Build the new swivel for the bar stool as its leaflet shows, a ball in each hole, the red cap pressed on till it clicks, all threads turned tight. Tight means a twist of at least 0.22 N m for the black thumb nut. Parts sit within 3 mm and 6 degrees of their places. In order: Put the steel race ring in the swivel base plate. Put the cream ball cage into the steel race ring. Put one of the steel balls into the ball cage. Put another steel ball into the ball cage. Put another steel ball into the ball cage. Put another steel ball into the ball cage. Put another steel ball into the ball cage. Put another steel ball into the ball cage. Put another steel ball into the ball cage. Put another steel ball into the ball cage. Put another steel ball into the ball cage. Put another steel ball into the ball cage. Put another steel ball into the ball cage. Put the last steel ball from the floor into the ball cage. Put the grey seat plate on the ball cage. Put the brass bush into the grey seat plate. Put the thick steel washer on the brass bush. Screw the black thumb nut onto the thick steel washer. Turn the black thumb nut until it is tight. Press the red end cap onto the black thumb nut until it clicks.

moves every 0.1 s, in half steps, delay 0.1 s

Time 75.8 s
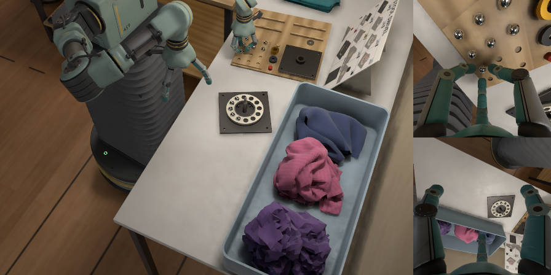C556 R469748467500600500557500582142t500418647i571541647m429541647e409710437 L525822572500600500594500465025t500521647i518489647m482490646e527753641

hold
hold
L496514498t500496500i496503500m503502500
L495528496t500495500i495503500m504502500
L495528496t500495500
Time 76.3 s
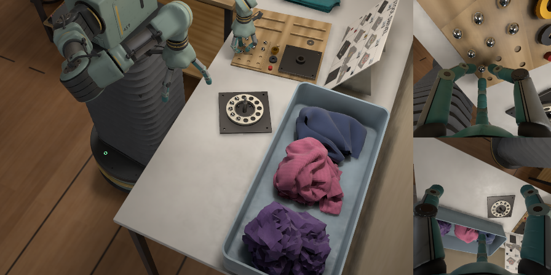C556 R469748467500600500557500582142t500418647i571541647m429541647e409710437 L525823571500600500594500465022t500519647i517490647m483490646e528754641

Lt500495500i495503500m504502500
Lt500495500i499501499m504502500
Lt500501500m504502500
Lt500501499m504502500
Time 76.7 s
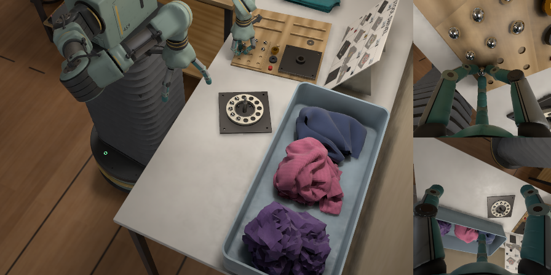C556 R469748467500600500557500582142t500418647i571541647m429541647e409710437 L525825571500600500594500465015t500515647i514492647m488493647e528755640

Lt500498499i498502499m501501499
Lt500493498i493504497m504503497
L498498501t500490497i489506495m507505495
L497484499m508505496
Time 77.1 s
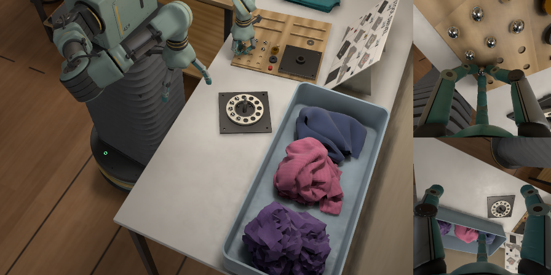C556 R469748467500600500557500582142t500418647i571541647m429541647e409710437 L525826571500600500594500465014t500515647i515492647m489493646e528755640

L498466494t500493497
L497444468500496500500i491506496
L495434440500494500500m508504496
L496436409500492500500
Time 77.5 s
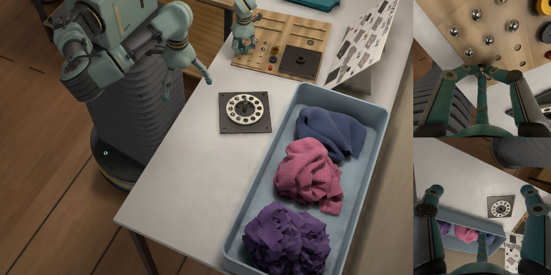C556 R469748467500600500557500582142t500418647i571541647m429541647e409710437 L525820568500600500594500466012t500514647i514491647m489494646e530752636

L494446388500492500500
L495456375500492500500
L494464374500492500500
L495466372500492500500
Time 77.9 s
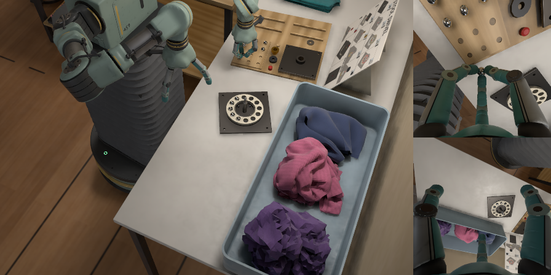C556 R470748467500600500557500582142t500418647i571541647m429541647e409710437 L525811548500600500596500471012t500514647i514491647m490494646e534749615

L494468374500490500500
L494468374500490500500
L494466374499490498500
L494468374499492498500
